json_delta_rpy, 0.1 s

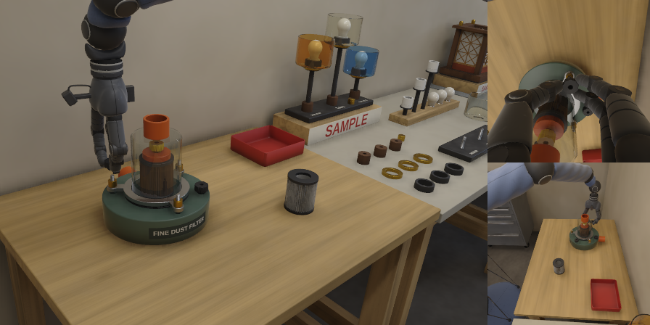R 972 13 917, -1 0 -100, 80 -61 -1, 19, tips 0 -21 176, 15 21 178, -15 20 177. Camera 387 713 1345, 35 -83 -43, -91 -41 7

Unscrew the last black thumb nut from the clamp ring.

{"arm": {"position": {"x": 5.4, "y": -4.0, "z": 1.9}, "rotation": {"roll": 0.0, "pitch": 0.0, "yaw": -6.7}, "grip": 0.03}}
